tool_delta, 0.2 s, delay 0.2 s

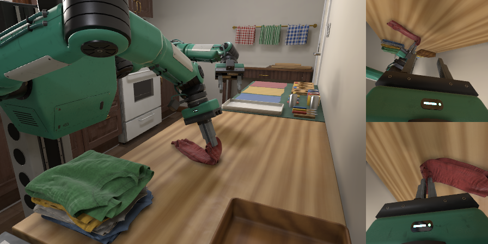R 85 299 699, 33 91 -25, -73 41 54, 6. L 176 184 935, -7 58 -81, 100 0 -9, 57. Base. Camera 352, 0 32 95, 100 1 0

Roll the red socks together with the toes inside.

R501514502521506510499 L500500500 B500500500
